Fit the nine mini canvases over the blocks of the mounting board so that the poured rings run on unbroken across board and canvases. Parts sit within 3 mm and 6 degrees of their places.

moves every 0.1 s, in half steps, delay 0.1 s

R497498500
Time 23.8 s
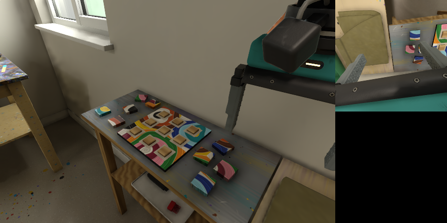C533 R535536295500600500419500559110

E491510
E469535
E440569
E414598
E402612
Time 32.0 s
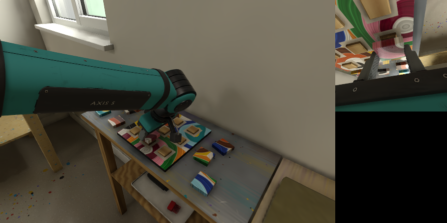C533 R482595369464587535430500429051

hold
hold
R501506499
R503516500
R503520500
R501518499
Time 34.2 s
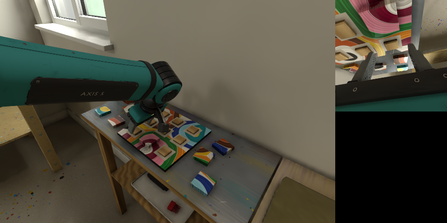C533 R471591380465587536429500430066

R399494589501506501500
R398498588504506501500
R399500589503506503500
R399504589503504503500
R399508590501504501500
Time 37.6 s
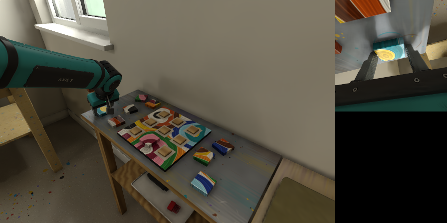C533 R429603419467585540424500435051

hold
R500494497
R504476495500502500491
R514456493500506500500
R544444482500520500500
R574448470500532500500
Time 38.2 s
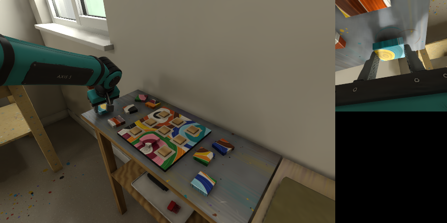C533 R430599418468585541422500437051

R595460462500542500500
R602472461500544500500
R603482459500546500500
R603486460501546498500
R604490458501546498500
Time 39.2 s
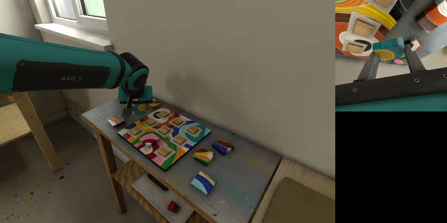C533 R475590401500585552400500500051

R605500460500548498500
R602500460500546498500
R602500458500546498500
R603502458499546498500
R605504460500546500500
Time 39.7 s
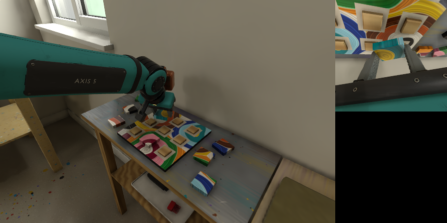C533 R498590393518585549407500536051

R603506461500546500500
R600510463499544498500
R589512465499542498500
R568518472499532498500
R545520482499522498500
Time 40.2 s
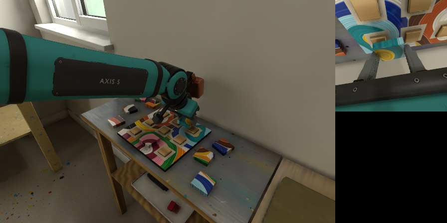C533 R521593384534585539425499566051

R522516491
hold
R500500497
R499498499
hold
hold
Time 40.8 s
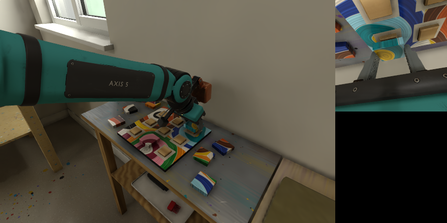C533 R524595383536585537428500570051

hold
hold
R497498500
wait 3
R499506499
R497514497
R497520497
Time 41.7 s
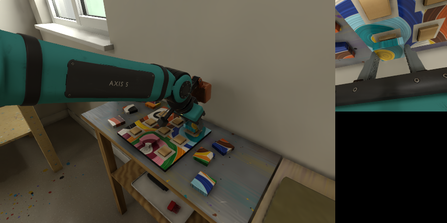C533 R524596383536585537428500570051

R497518497
R499514499
R499510499
hold
hold
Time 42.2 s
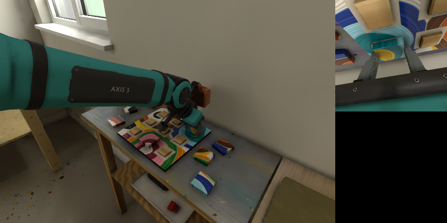C533 R524600383536585537428500570051

R499500499
hold
hold
R499500499500500500515
hold
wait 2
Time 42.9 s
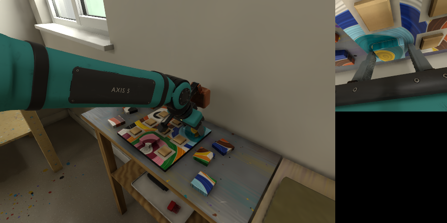C533 R524600383536585537428501570066

R499486499
R500468497500502500500
R516450485500506500500
R540442464501512499500
R565452444501518499500
R581474428501522499500
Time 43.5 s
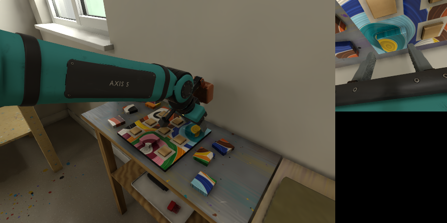C533 R528592379538585536431500573066

R586498424500524500500
R583516426501524498500
R564524441501518498500
R540530462501512498500
R517524482
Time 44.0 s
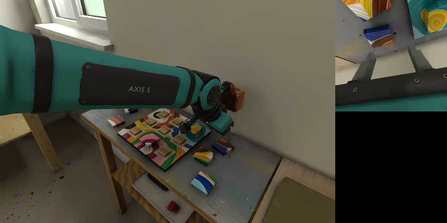C533 R546594364544585530444499583066

R504514493
hold
R498498499
hold
hold
R498512499
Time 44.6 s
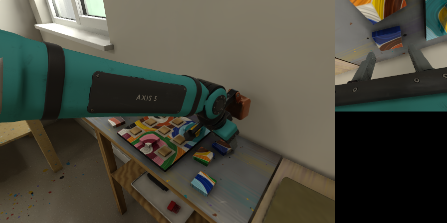C533 R547597362544585529446500584066

R498526499
R498534499498502499500
R498528499
R498516499
hold
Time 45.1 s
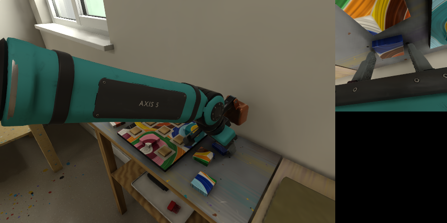C533 R547603362545585528446500584066

hold
hold
R498498499500500500477
hold
hold
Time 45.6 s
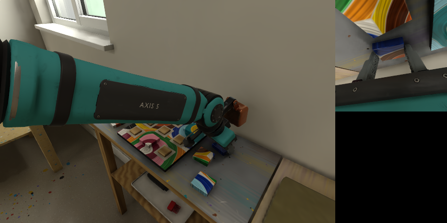C533 R547603362545585528446500584051

hold
R497494501500498500500
R496474502500496500491
R492454505500490500500
R482444512502478501500
R474448521502466501500
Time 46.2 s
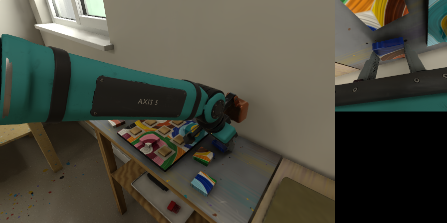C533 R547599363544585530443500582051

R466462527500458500500
R463474529500454500500
R463482531500454500500
R463486531501454501500
R464490531501454502500
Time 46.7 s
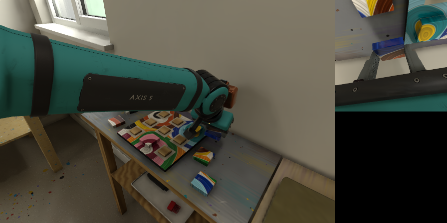C533 R540592369531585542419500559051

R464492529501454502500
R463492528500454500500
R463494529500454500500
R464494529500452500500
R465496528503452501500
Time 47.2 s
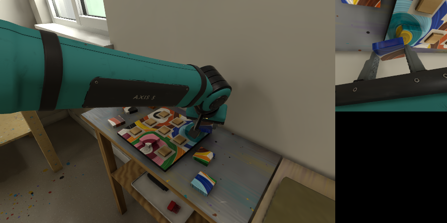C533 R531591377512585551403500523051

R463496527502454501500
R462496528500454500500
R464498529500454500500
R464498531500454500500
R464500528500454502500
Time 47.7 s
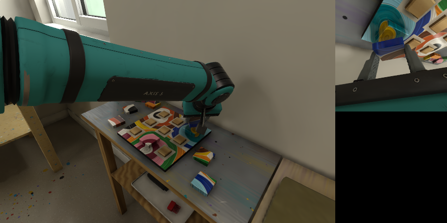C533 R524590383495585552400500490051

R464498529500454500500
R463500529500454500500
R463502529500454500500
R464504529499454502500
R465506528501454503500
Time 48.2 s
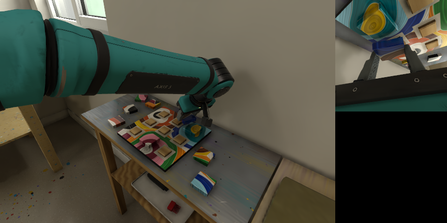C533 R515591390475585546412500452051

R464508528502456501500
R468510524502460501500
R474516518500468500500
R483518511500478500500
R489514506
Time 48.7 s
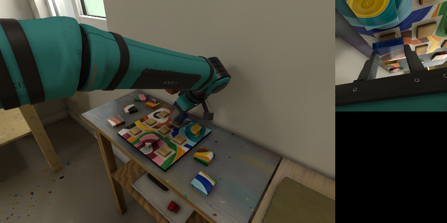C533 R509595396463585538429500429051

hold
hold
hold
R500506500
R501516499
R501520499
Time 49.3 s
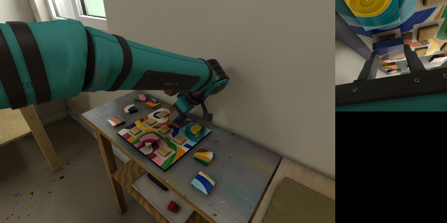C533 R509596396462585537430500428051

R500518500
R499512501
R499510501
R499506499
R499502499
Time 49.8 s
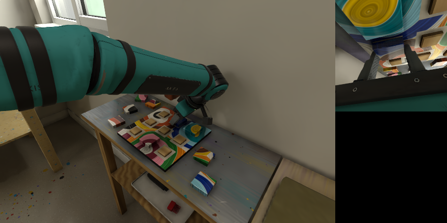C533 R509600396462585537430500428051

hold
hold
R499500499500500500515
hold
hold
hold
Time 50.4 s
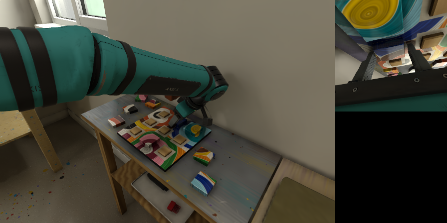C533 R509600396462585537430500428066

R496486501
R493466501500502500500
R473450512500504500500
R440444528500510500500
R409456545500514500500
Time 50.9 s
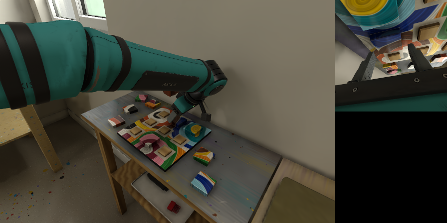C533 R505594398463585538428500430066

R390470555500516500500
R386486558500518500500
R386496557500518500500
R386500556500518500500
R386504556502518501500
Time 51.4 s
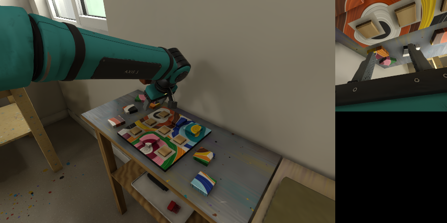C533 R480591411469585542419500441066

R388510554502518501500
R394516551502516501500
R413520542500514500500
R443526528
R469524514
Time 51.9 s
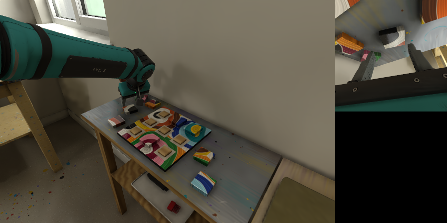C533 R459595422474585545413500451066

R488514505502502501500
hold
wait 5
R501496498
hold
hold
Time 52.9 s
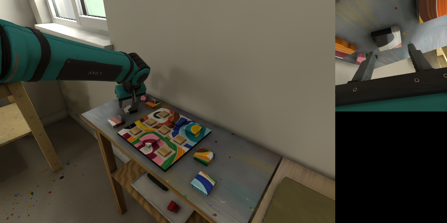C533 R457597423474585546413499451066

hold
R502514497
R504528497
R504534497
R501528498501498498500
R499514497
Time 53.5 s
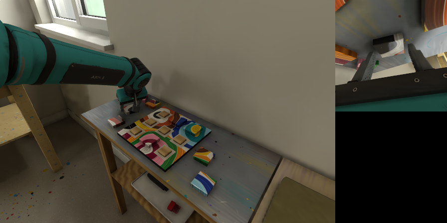C533 R458602423474585546413499451066

hold
hold
hold
R499498497500500500477
hold
hold
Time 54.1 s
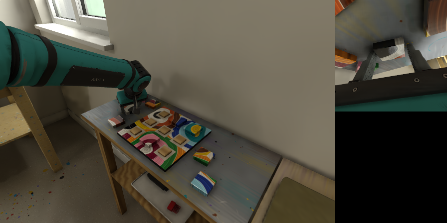C533 R458603422474585546413500451051

hold
R501486498500502500500
R504464498500508500491
R507450495500518500500
R513450493500530500500
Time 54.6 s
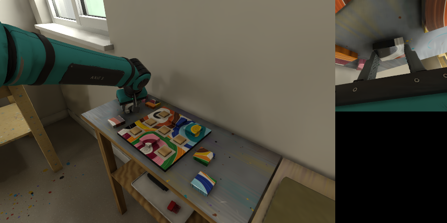C533 R458599422476585547411500455051

R520462492500540500500
R522474490500544500500
R523480489502546501500
R522486490500546500500
R522488490500546498500
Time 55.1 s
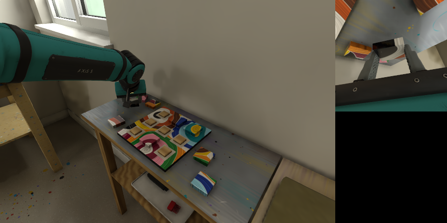C533 R463593420492585552401499487051

R521488491500546498500
R521490489500546498500
R522492490500548500500
R521492488500548500500
R523492490500548500500
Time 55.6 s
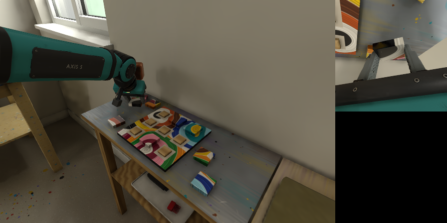C533 R468591419512585551403499523051

R522492489500546498500
R522494489499546498500
R522494489502546499500
R522494490502548499500
R524496489500548500500
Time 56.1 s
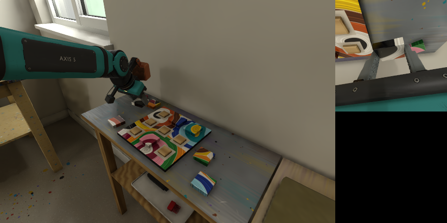C533 R473591417528585545415500553051

R522496490500548500500
R522496490500546500500
R522496491500546500500
R522498488499546499500
R522498489498548499500
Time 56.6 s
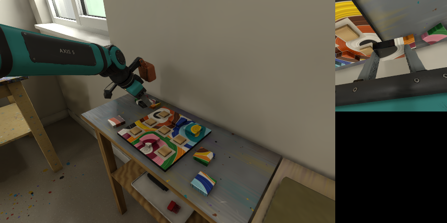C533 R478590415543585530443500582051

R522498489500548500500
R522498490500546500500
R523498489500546500500
R523498490498546499500
R523498488500546500500
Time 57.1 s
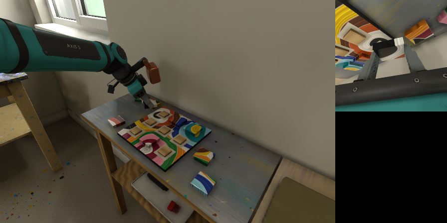C533 R483590413551585514473500596051

R521500489500546500500
R522500489500546500500
R523498490498546498500
R522500490498546500500
R521500489500548500500
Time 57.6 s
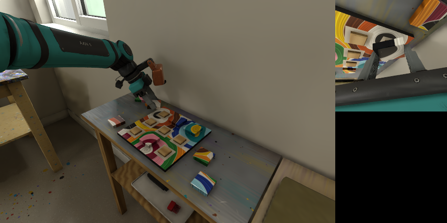C533 R489591411552585493513500599051

R523502489500548500500
R524502489500546500500
R524504489498546501500
R521502488500546500500
R521506488499546498500
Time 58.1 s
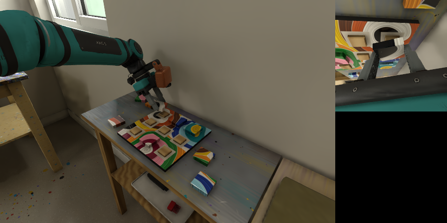C533 R494592409546585475548500588051

R521508488499544498500
R518512491500536500500
R512516493500526500500
R507512496500516500500
R503508497
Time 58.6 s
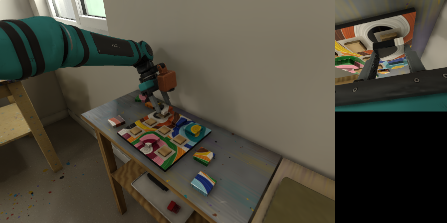C533 R497595407539585463569500572051

hold
R500498497
hold
hold
R499504499
R499512499
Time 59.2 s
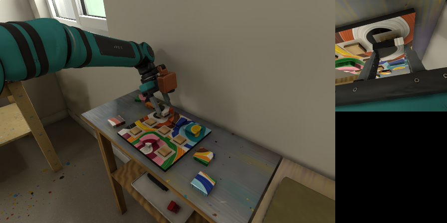C533 R497596407538585463570500572051

R499518499
R500518497
R500514497
R500510497
hold
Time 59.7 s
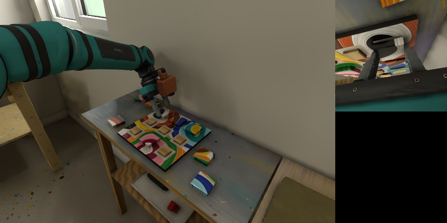C533 R497599407538585463570500572051

hold
hold
R499498499500500500515
hold
hold
R501498499
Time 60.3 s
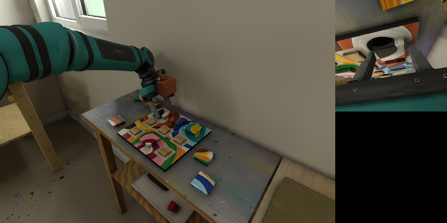C533 R497600407538585463570500572066

R500486500500498500500
R499466501
R483448520500490500500
R462444550501478501500
R441456580501466501500
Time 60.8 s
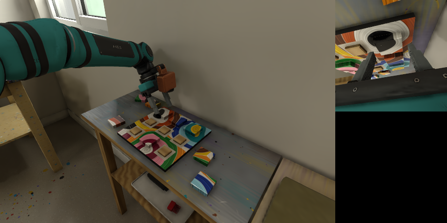C533 R494593411540585465565500576066

R430474597501458502500
R424490601500456500500
R423500604501454502500
R425510602503456501500
R431516597503458501500
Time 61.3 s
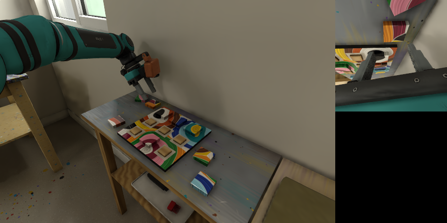C533 R480591432548585478540501592066

R445524578503466501500
R462528552503478501500
R479524524502488501500
R492514508
hold
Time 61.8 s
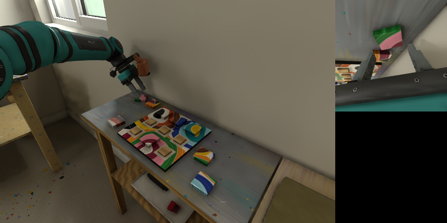C533 R469597446551586489520500598066

R502498498500500500500
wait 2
R504512497
R504526497
R504534497
R502528498
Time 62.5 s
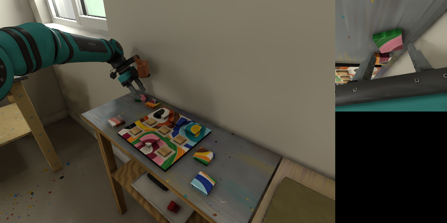C533 R470600446551585489520500598066

R501514496
hold
hold
R500496498
hold
R500498498500500500477
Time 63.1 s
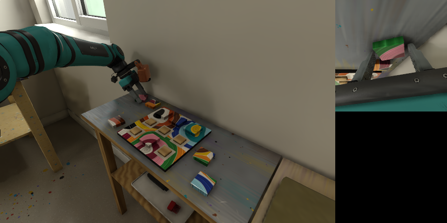C533 R470603446551585489520500598066

hold
hold
hold
R502494498
R503476493502496500491
R503456485502492500500
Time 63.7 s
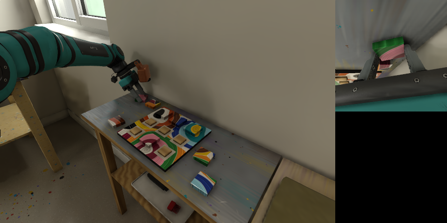C533 R470603446551585489520500598051

R508446468502478500500
R512454455500466500500
R516466443500456500500
R517476442500454500500
R517482440500452500500
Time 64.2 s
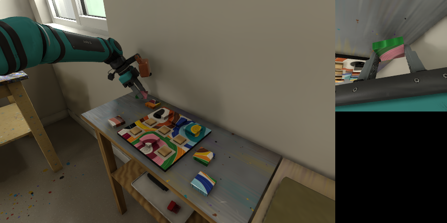C533 R472594439552585499501500600051

R518486441500454500500
R516488440500454500500
R517490440502454500500
R517490440502452501500
R515492442502454501500
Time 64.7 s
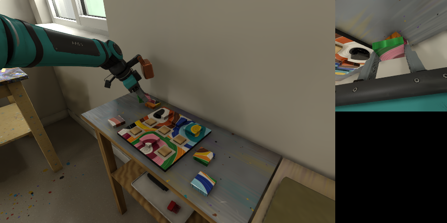C533 R476592425548585520462500592051

R516492441500454500500
R517494441500454500500
R518494440500454500500
R516494439500454500500
R515494441500454500500
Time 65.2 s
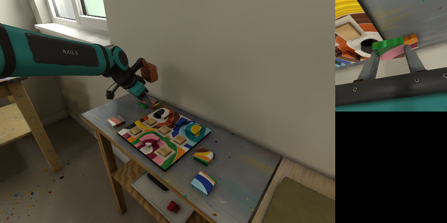C533 R479591413539585535434500575051

R516494442500452500500
R516496442500452500500
R517496441500452500500
R516498441500454500500
R517498442500454500500
